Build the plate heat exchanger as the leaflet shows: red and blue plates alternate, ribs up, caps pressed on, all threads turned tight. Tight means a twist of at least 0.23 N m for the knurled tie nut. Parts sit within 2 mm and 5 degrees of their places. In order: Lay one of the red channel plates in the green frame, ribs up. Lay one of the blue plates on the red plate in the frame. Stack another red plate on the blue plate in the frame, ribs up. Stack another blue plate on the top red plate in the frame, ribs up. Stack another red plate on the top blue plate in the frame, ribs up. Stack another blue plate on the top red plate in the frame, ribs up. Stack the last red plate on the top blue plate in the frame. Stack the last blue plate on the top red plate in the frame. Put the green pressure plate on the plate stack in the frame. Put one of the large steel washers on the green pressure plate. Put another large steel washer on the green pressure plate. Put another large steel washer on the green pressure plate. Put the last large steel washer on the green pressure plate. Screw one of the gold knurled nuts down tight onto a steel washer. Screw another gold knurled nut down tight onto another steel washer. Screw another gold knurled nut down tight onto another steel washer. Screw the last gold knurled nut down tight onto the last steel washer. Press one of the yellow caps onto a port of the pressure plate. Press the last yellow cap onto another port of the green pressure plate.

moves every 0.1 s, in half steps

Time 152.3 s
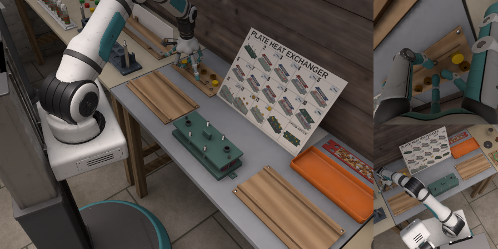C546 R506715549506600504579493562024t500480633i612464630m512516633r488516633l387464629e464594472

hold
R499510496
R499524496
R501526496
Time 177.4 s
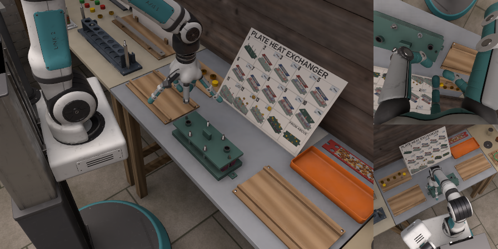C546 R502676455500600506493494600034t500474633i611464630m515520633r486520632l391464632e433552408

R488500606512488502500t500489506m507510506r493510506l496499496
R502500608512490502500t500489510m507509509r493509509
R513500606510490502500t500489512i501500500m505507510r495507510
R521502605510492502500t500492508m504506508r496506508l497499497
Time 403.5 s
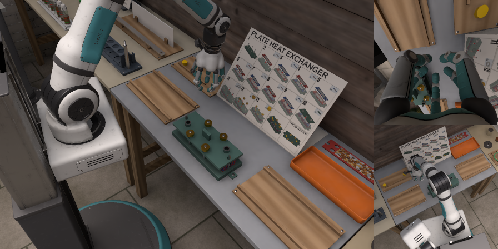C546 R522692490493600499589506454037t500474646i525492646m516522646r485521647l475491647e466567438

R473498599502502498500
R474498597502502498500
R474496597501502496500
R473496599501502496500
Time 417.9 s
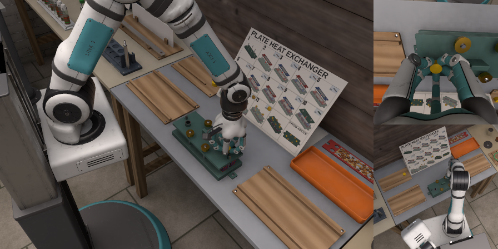C546 R538704420500600500524500597022t500482646i518494646m512516646r489516646l482495646e472564411

R498506498i486508492m493487493r509489493l509502496
R498508498t501510495i485508491m492485492r510488492l511503495
Rt501511494i483509489m491484490r511486490l513504493
R498508500t501512494m491483490l514504493
Rt501512494m491484490
Rt501512494
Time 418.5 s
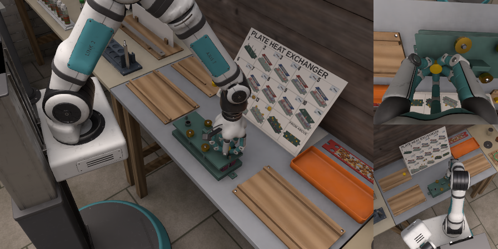C546 R538705420501600500524500597021t500482646i518494646m511515646r490515646l483494646e473564412

hold
R498502498
R498498498
R498494500
R498492500
R498492498t501511494i485509491m493485491r510488492l512504494
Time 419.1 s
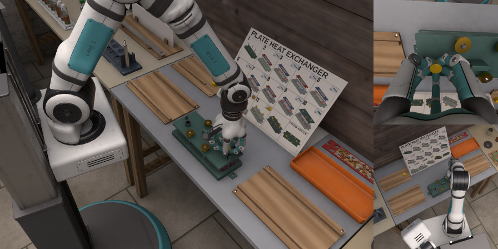C546 R538704420500600500524500597021t500482646i518494646m511515646r489515646l483494646e472564411

Rt501512493i483509489m492483489r511486490l514504492
Rt501512493
hold
R498498498t501512494m492484490
hold
hold
hold
R498498498
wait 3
Rt501511494i484508490m491485491r511487491l513504493
Rt500505497i492504496m496493496r505493496l506502497
R498494500t500499500i499500500m500499500r500499500l501500500
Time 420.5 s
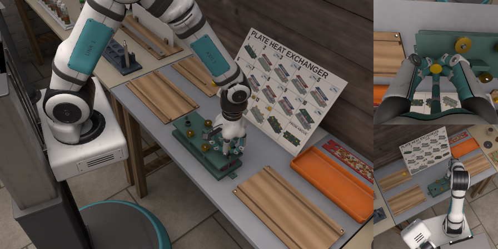C546 R538704420500600500524500597022t500482646i518494646m512516646r489516646l483495646e472564411

Ri501500500m501500500r499500500l499500500
Rm501500500r500501500
Rt500500499i501500499m501500499r500501499l499500499
Rt500499499i501500499m501501499r500501499
Rt500495499i504499499m503503499r498503499l496498499
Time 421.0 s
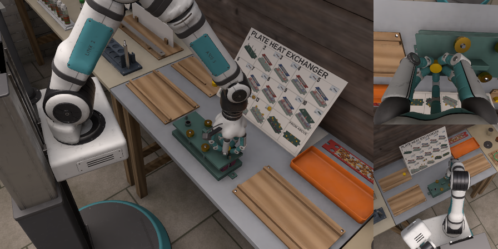C546 R538704420500600500524500597027t500479646i520493646m513517646r488518646l480494646e472563411

Ri504499500
Rt500497500i503499500m502502500l497499500
Rt500499501m500501501
Rt500499501i501500501r499501501l499500501
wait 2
R498496500m500501500
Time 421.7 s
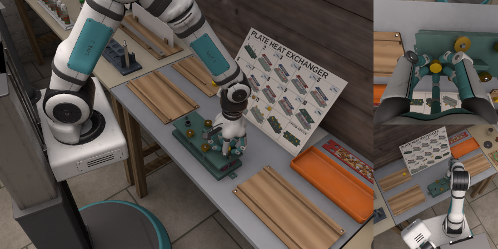C546 R538704420500600500524500597034t500475646i524492647m515520646r485521647l476492646e472563411

R497482504
R498466512500498500500
R497456540498496500500
R497454568496492499500t500499500i501500500m501501500r499501500l499499500
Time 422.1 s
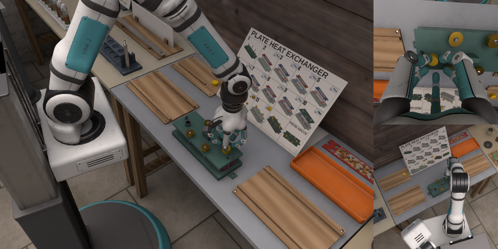C546 R538698424501600499523501597035t500475647i524492647m515521646r485521647l476492646e468561413

R495466590494490499500
R493480600492490497500
R493492604494490497500l499500500
R493496604494490499500
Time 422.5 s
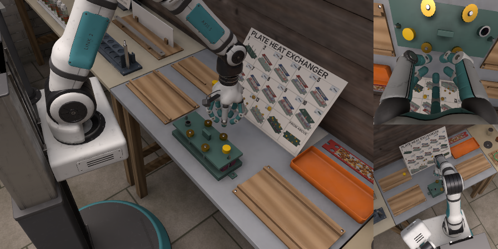C546 R537693446503600494515506599037t500474647i525492647m516522646r485522647l475492647e465561421

R495498603494488497500
R495498603494488497500
R495498605494490497500
R493498604496490497500
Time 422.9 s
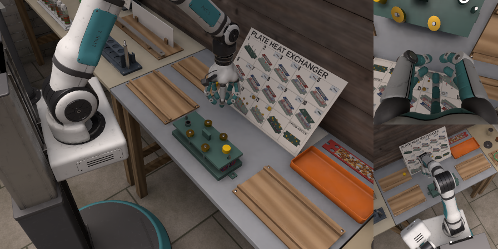C546 R536692469505599488507511599037t500474647i525492647m516522646r485522647l475492647e468565432

R493498602496488497500
R495498603495490495500
R495498603495490495500
R495498603494488497500
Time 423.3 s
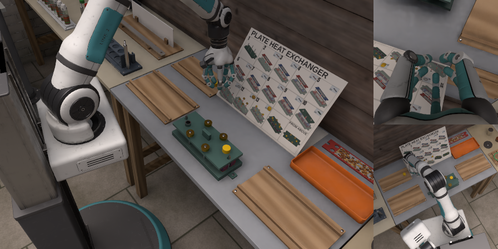C546 R535692493509598484499516599037t500474647i525492647m516522646r485522647l475492647e469572444

R493498602496488497500
R493498602497490495500
R493500600495490495500
R495504592495490495500
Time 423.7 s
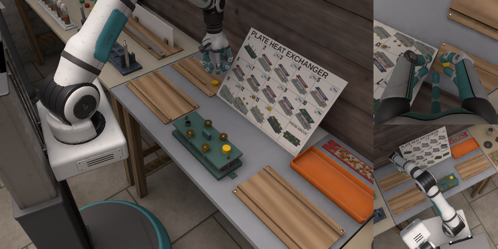C546 R534692516513597481492521597037t500474647i525492647m516522646r485522647l475492647e470582458

R497516568498492498500
R497530540500496498500
R500550514500498498500
R500566502
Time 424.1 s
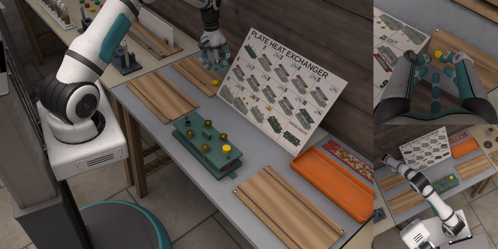C546 R534700527516597479488523597037t500474647i525492647m516522646r485522647l475492647e472591466

R498560498
R498544498
R498520498
R499504496
